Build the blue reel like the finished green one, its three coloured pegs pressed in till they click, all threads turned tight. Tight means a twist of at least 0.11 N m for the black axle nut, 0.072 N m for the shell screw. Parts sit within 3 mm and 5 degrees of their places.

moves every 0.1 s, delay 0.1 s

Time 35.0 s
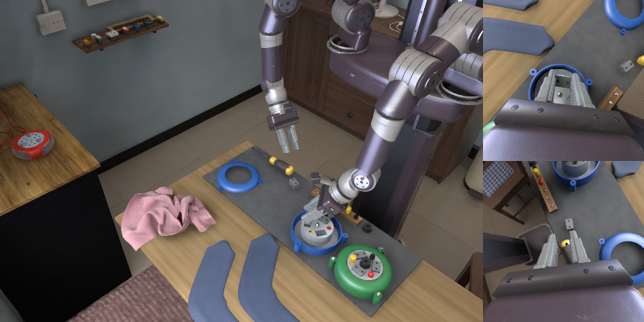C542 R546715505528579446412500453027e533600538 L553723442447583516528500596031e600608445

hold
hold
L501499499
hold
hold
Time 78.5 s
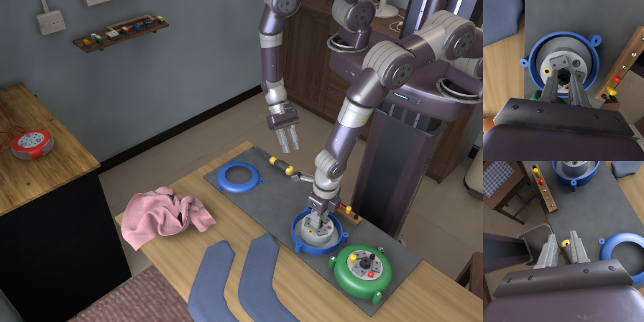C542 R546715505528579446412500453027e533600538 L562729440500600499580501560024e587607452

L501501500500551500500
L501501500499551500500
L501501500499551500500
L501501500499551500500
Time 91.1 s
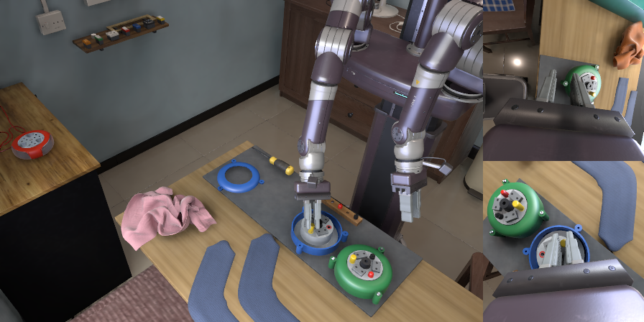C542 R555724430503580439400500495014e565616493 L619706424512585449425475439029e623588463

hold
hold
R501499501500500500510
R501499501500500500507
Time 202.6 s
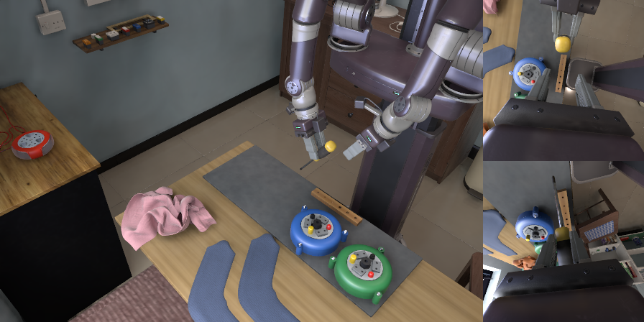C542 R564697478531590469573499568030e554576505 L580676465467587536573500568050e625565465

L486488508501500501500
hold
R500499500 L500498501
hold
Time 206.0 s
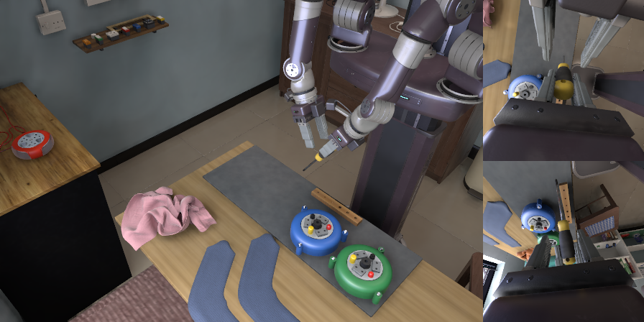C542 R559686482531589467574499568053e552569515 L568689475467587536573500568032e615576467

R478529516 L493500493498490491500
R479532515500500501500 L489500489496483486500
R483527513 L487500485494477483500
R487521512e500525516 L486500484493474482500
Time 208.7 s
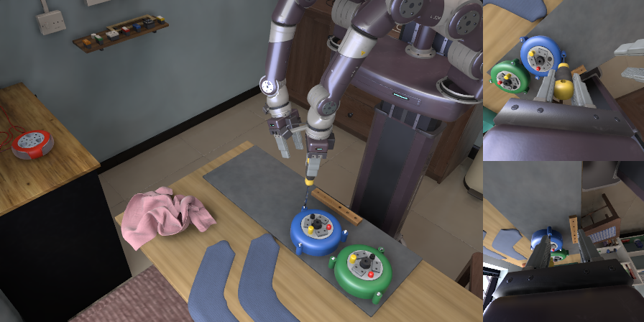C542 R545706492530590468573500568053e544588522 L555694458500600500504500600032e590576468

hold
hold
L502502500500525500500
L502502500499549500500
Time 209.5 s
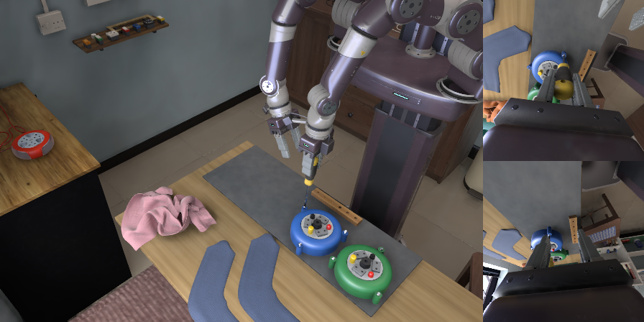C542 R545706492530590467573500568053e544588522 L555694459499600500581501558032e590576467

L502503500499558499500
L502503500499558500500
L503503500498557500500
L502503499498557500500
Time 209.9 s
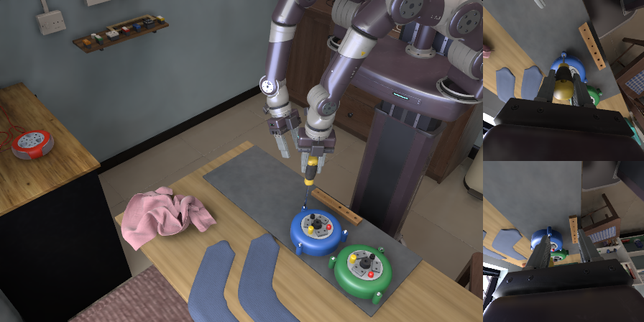C542 R545706492530590467573500568053e544588522 L555694459499600501597501474032e590576468

L502503499499558500500
L502503499498558500500
L502503499498558500500
L502503499498557500500
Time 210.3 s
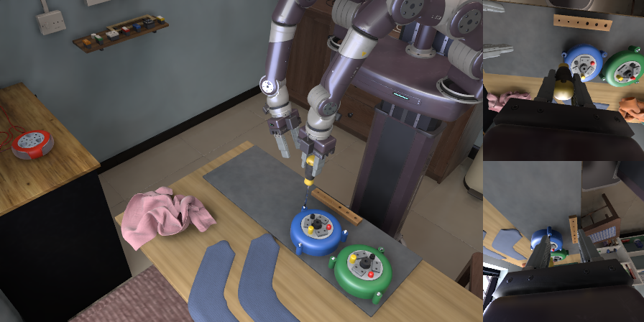C542 R545706492530590468573500568053e544588522 L555694459499600501551501414032e590576467

L502503499498557500500
L502503499498558500500
L502503499498558500500
L501503499498557500500
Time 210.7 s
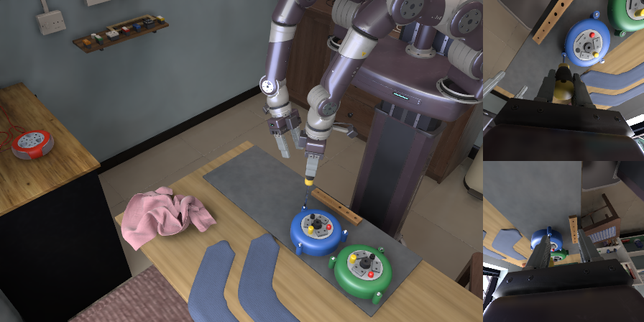C542 R545706492530590467573500568053e544588522 L555694459500600501456501410032e590576467

R501499500 L501503499498558501500
L502503499498558501500
L501503499498557501500
L501503500498558501500
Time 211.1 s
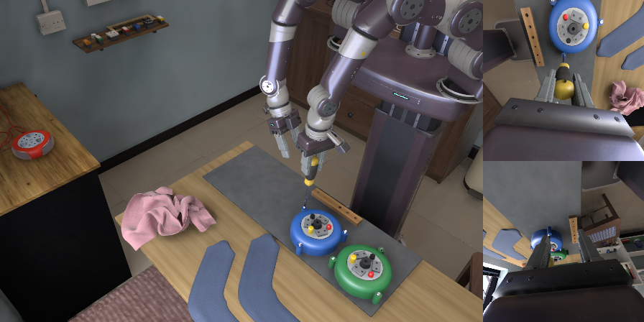C542 R545706492530590467573500568053e544588522 L555694458500600501403500476032e590577467

L501503500498558501500
L501503500499558501500
L501503499499558501500
L501503500499553501500
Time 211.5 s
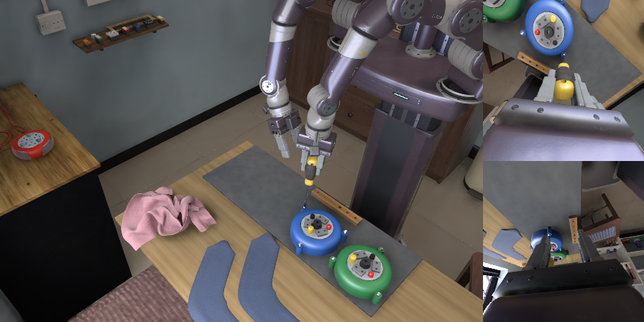C542 R545706492530590468573500568053e544588522 L555694458500600501420500560032e590577467

L501499500499533500500
L501496500499508500500
L501495500500477500500
L502497500500453500500
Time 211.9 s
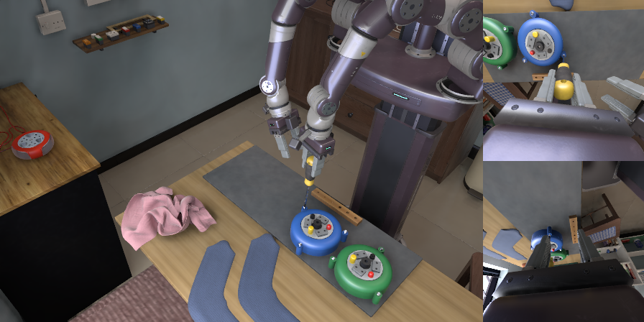C542 R545706492531590468573500568053e544588522 L555693458500600500443500582032e591576468

L502499500501444500500
L501499500501442501500
L501499500500442500500
L502499501500442500500
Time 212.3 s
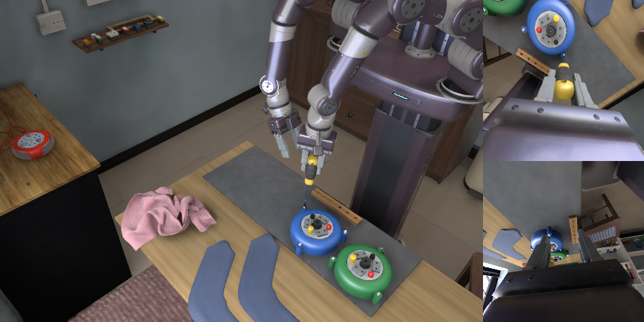C542 R545706492530590468573500568053e544588522 L555693458499600500401499511032e591576468

L502499501501442500500
L501499500501442500500
L501499500501442500500
L501499501501442500500
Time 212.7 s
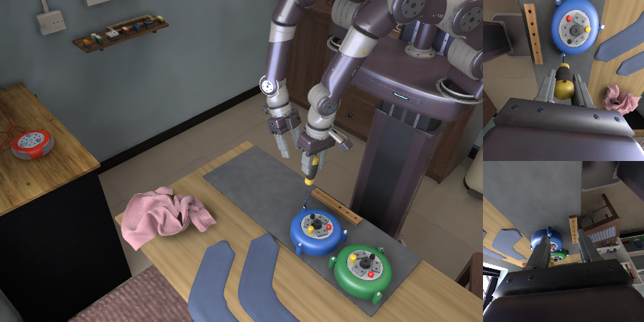C542 R545706492530590468573500568053e544588522 L555693458500600500429500429032e591576468

L501499500501442500500
L501499500500442500500
L501499501500442500500
L501499501501443501500
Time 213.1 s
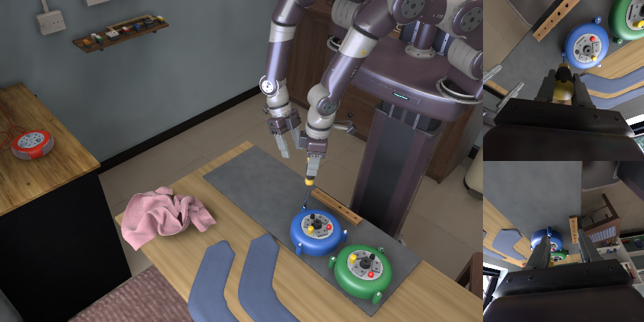C542 R545706492530590468573500568053e544588522 L555693458500600500511500401032e591576468

L502499500501443501500
L502499500501442500500
L501499500501442500500
L501499500500442500500
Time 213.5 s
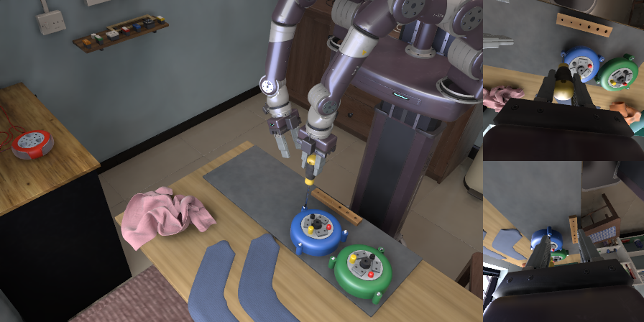C542 R545706492530590468573500568053e544588522 L555693459500600500584500446032e591576468

L501499501500442500500
L501499501501442501500
L501499500501442501500
L501499500500446500500
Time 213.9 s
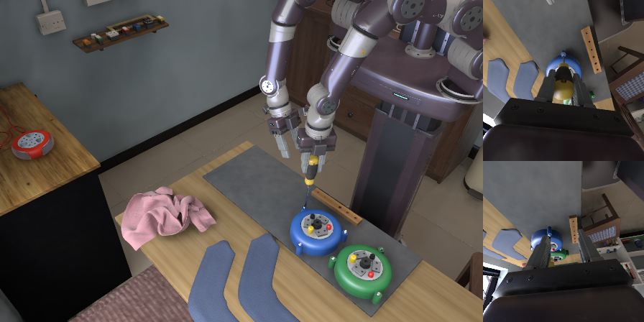C542 R545706492530590468573500568053e544588522 L555693459500600500595500532032e591576468

L501502500500467500500
L501505500500489501500
hold
hold
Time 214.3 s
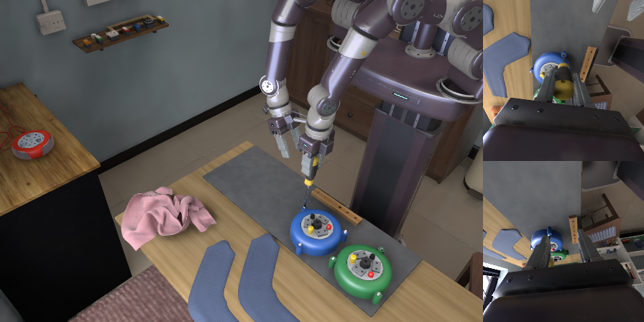C542 R545706492530590467573500568053e544588522 L555694459499600500574501567032e591577468

hold
L501503500500525499500
L501503500499550500500
L502502500499558500500
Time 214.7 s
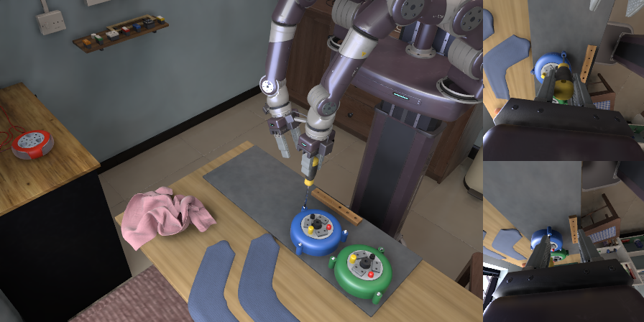C542 R545706492530590468573500568053e544588522 L555694459500600500584500555032e590577468

L502502500499559500500
L502502500499559500500
L502502500499559500500
L502502500499559500500
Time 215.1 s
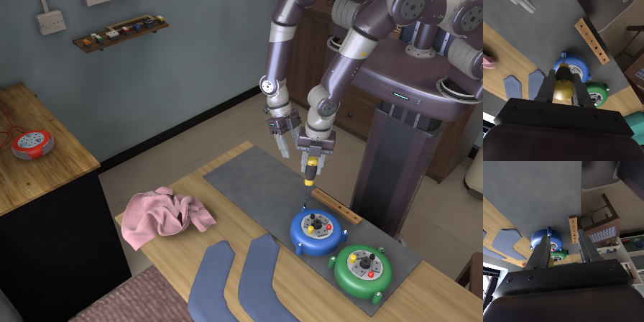C542 R545706492530590467573500568053e544588522 L555694459499600500591501459032e591577468

L502502499499559500500
L502502499498559500500
L502502500498558500500
L501503500498559500500
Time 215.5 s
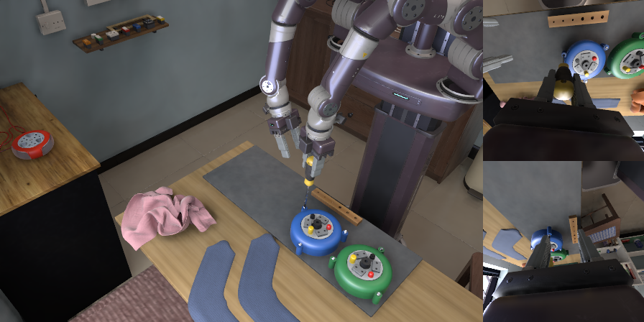C542 R545706492530590467573500568053e544588522 L555694459499600501526501403032e591577468

L501503499498559500500
L502503499498559500500
L501503499498559500500
L501503499498559500500
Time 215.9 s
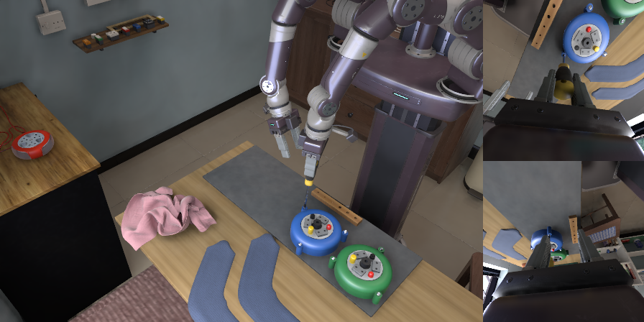C542 R545706492530590467573500568053e544588522 L555694459500600501441501419032e591577468

L501503499498559501500
L501503499499559501500
L501503499499559501500
L501503500498559501500
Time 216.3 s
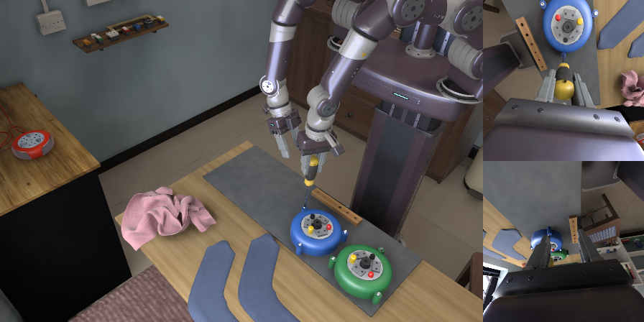C542 R545706492530590468573500568053e544588522 L555694458500600501400500496032e591578467

L501503500498559501500
L501503500499559501500
L501502500499555501500
L501499500499534501500
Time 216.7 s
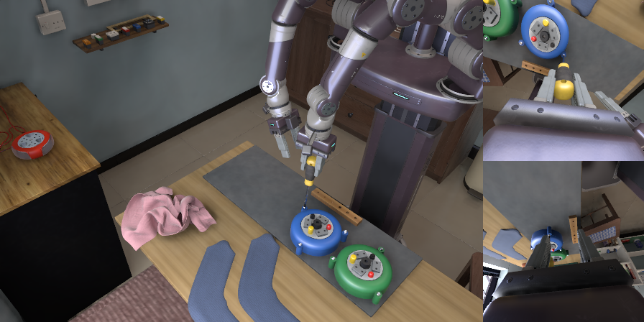C542 R545706492530590467573500568053e544588522 L555694458500600500426500567032e591578468

L501496500500508501500
L501496500500478500500
L502497500500454500500
L502499500500444500500
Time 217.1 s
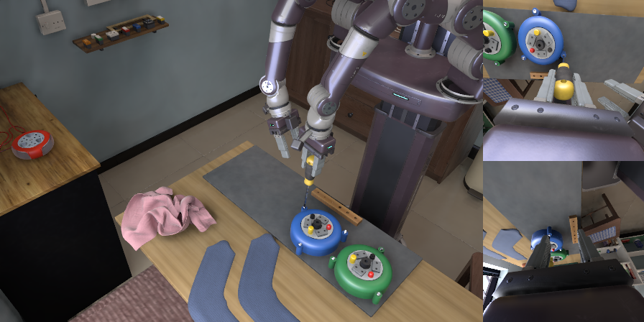C542 R545706492530590468573500568053e544588522 L555694458500600500436500577032e591577468

L501499500501442500500
L501499501501442500500
L502499500501442500500
L502499500500442500500
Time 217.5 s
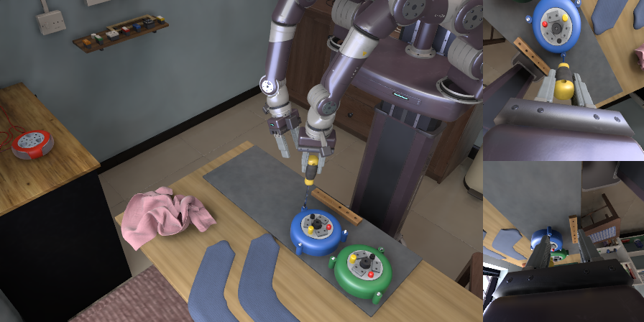C542 R545706492530590468573500568053e544588522 L555694458500600500401500489032e592577468

L501499500500442500500
L501499501501442500500
L501499501501442501500
L501499500501442501500
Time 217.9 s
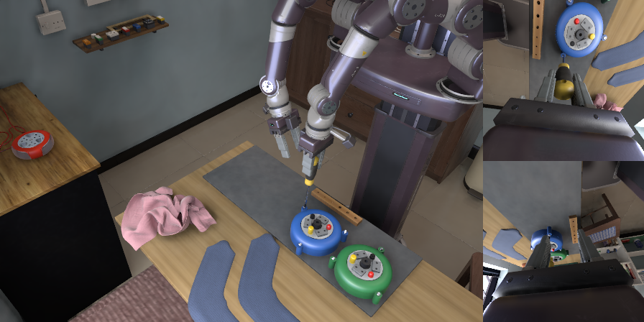C542 R545706492530590468573500568053e544588522 L555694458500600500447500415032e592577468

L501499500501443500500
L501499500501442500500
L501499501501442500500
L501499501501442500500
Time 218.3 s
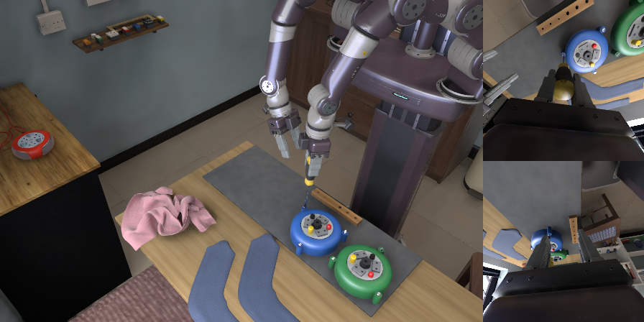C542 R545706492530590468573500568053e544588522 L555694458500600500533500405032e592577468

L501499501501442500500
L501499500500442500500
L501499500500442500500
L501499500501442501500
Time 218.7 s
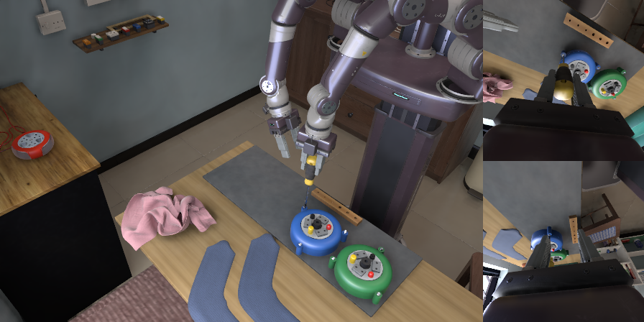C542 R545706492530590468573500568053e544588522 L555694459500600500594500466032e591577468

L502499500501442501500
L502499500501442500500
L501499500500446500500
L501502500500467500500
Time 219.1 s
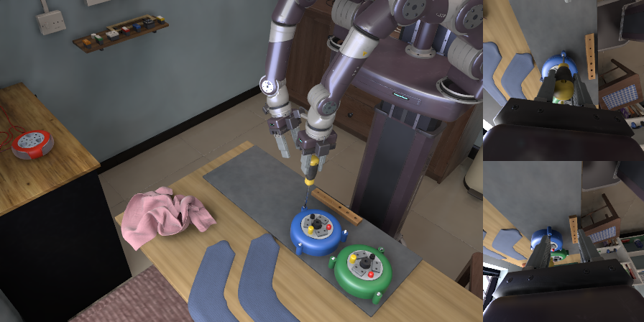C542 R545706492530590468573500568053e544588522 L555693459500600500591500542032e592577468

L501505501
L502504500500498500500
hold
hold
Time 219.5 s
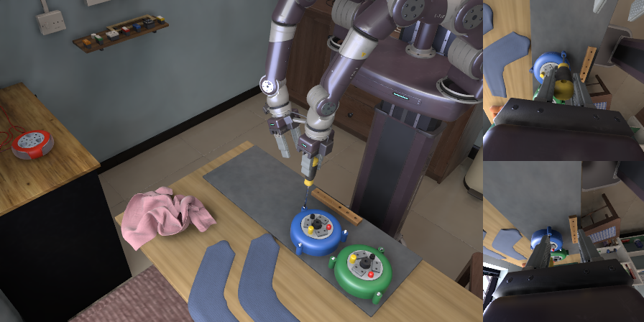C542 R545706492530590467573500568053e544588522 L555694459500600500574500567032e591578468

L502503500500501500500
hold
hold
L502503500499525500500
L502503500499550500500
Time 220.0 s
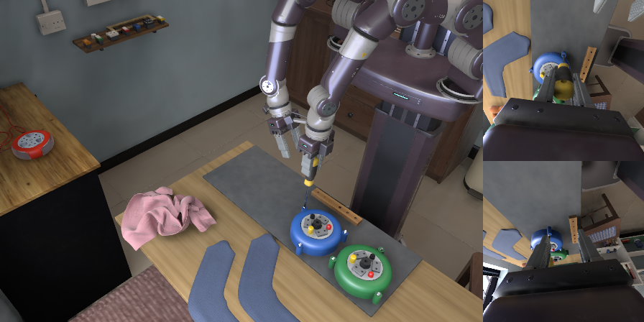C542 R545706492530590467573500568053e544588522 L555694459499600500578500563032e591578468

L502503500499558500500
L502503500499559500500
L502503500499559500500
L502503500499559499500
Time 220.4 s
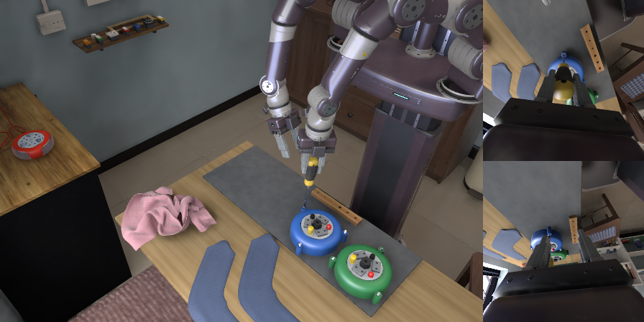C542 R545706492530590467573500568053e544588522 L555694459499600500600501492032e591578468

L502503500499560499500
L502503500499560500500
L502503500499559500500
L502503500498559500500
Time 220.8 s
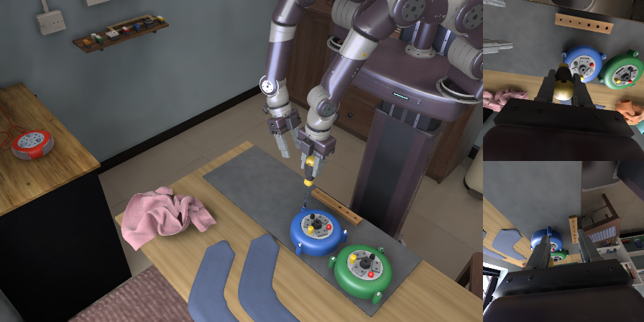C542 R545706492530590467573500568053e544588522 L555694459499600501547501412032e591578468

L502503499498559500500
L502503499499559500500
L502503499498559500500
L501503500498559500500
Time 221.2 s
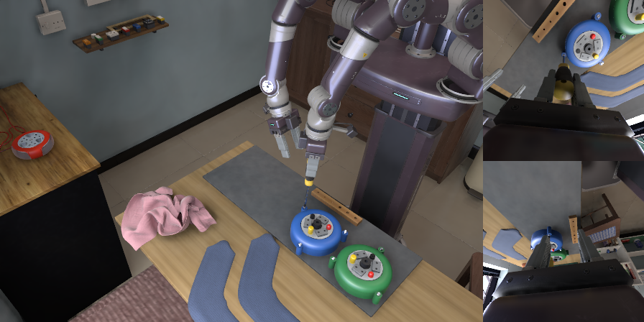C542 R545706492530590467573500568053e544588522 L555694459499600501461501408032e592578468

L501503499498559500500
L501503499498560500500
L501503499498560500500
L502503499498559501500
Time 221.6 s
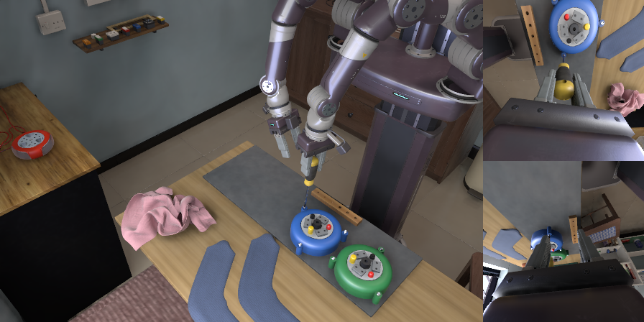C542 R545706492530590467573500568053e544588522 L555694459500600501404500474032e591578468

L502503499499559501500
L501503500499559500500
L501503500498559500500
L501502500499555501500
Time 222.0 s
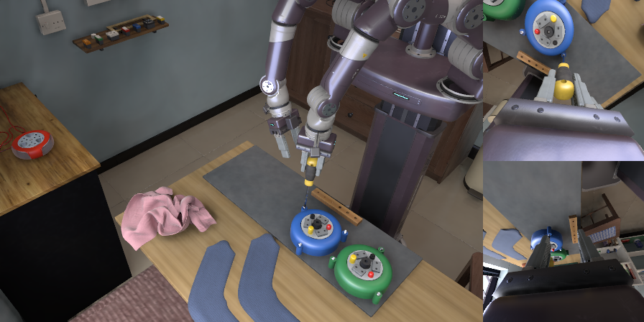C542 R545706492530590468573500568053e544588522 L555694458500600501419500558032e591578468

L501500500499535501500
L501497500499509501500
L501496500500478500500
L502497500500454500500
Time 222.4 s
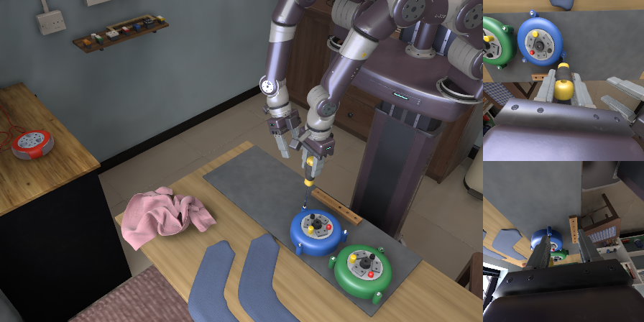C542 R545706492530590468573500568053e544588522 L555694458500600500443500582032e592577468

L502498500500444500500
L502499500501442500500
L501499500501442501500
L501499500501442500500
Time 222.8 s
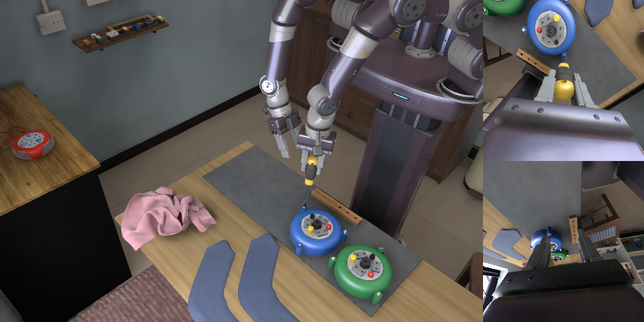C542 R545706492530590467573500568053e544588522 L555694458500600500401500511032e592577468

L501499501501442500500
L501499501500442500500
L502499500500442500500
L502499500501442500500
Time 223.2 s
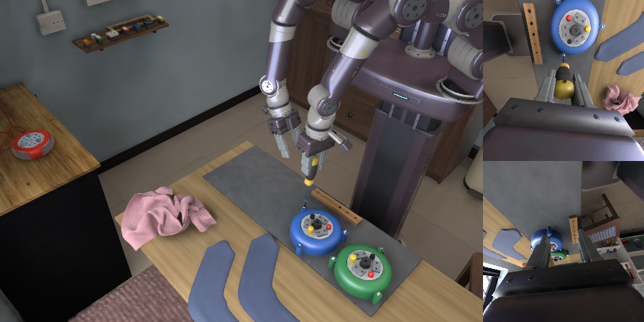C542 R545706492530590468573500568053e544588522 L555694458500600500429500429032e592577468

L501499500501442500500
L501499500501442500500
L501499501501442501500
L501499501500442501500
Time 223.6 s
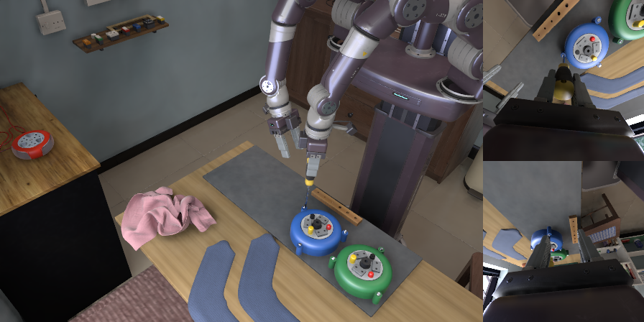C542 R545706492530590468573500568053e544588522 L555694458500600500511500401032e592577468

L501499501501442500500
L501499500501442500500
L501499500501442500500
L501499500501442501500
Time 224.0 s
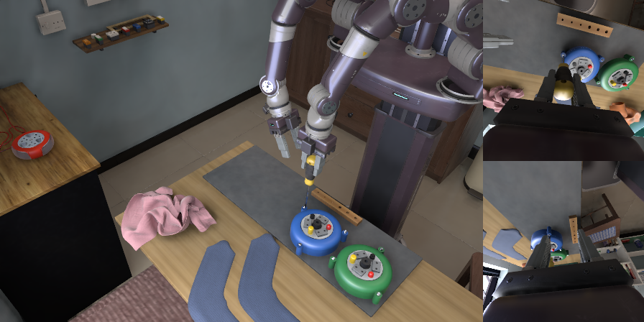C542 R545706492530590468573500568053e544588522 L555694459500600500584500446032e592577468

L501499500500442501500
L501499500500443500500
L501499501501443500500
L501500500501446501500
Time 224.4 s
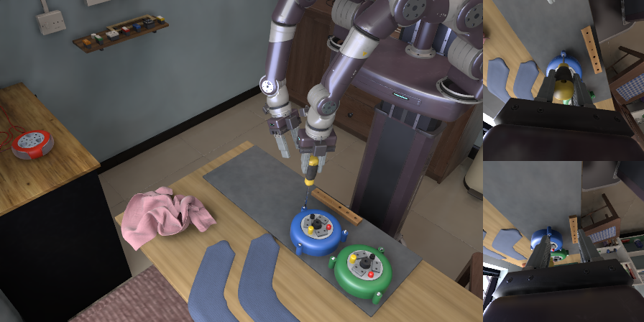C542 R545706492530590468573500568053e544588522 L555694459500600500598500521032e592577469

L501502500500466501500
L501504500500489500500
L502504500
L502504500500500500500
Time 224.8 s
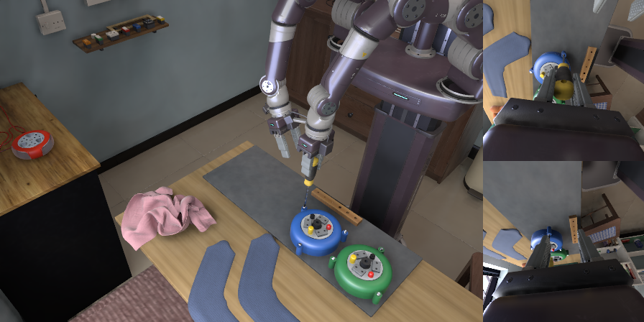C542 R545706492530590467573500568053e544588522 L555694459500600500574500567032e592578468

hold
hold
hold
L502503500500525500500
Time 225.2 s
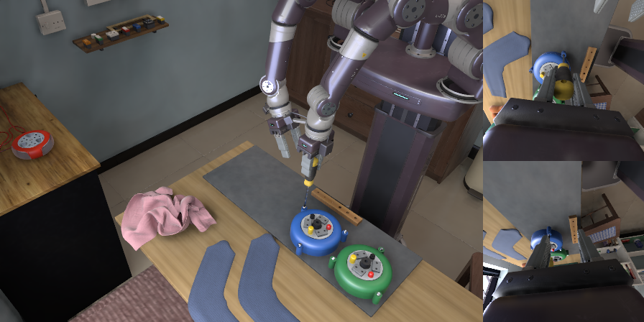C542 R545706492530590468573500568053e544588522 L555694458500600500574500567032e592578468

L502503501499550500500
L502503501499558500500
L502503500499559500500
L503503500499560500500
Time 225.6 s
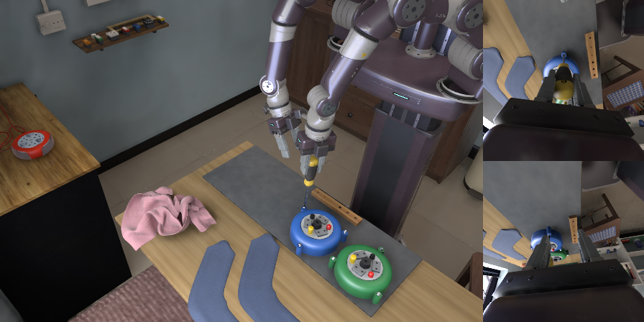C542 R545706492530590467573500568053e544588522 L555694459499600500600501504032e592578468

L503503500499560499500
L502503500499559499500
L502503500499559499500
L503503500499559500500
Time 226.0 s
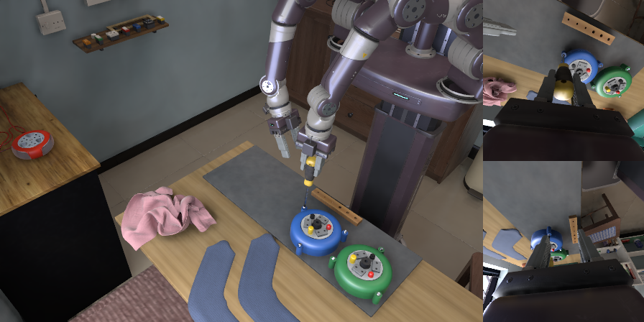C542 R545706492530590467573500568053e544588522 L555695459499600500565501424032e592578468

L503503500499559500500
L502503500499559499500
L502503500498560499500
L502503500498560500500
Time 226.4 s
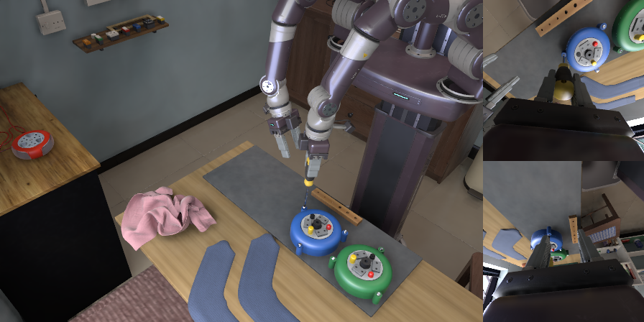C542 R545706492530590468573500568053e544588522 L555695459500600501482501402032e592578468

L502503499499559500500
L502503499499559500500
L502503499498559500500
L502503500498559500500
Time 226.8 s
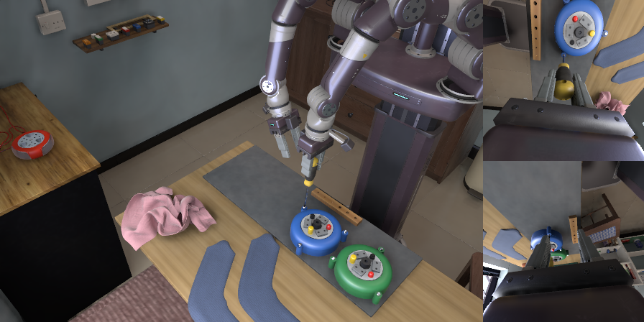C542 R545706492530590468573500568053e544588522 L555695458500600501412500453032e592578468

L502503500498560500500
L502503500499560500500
L502503499499559500500
L502503500499559500500
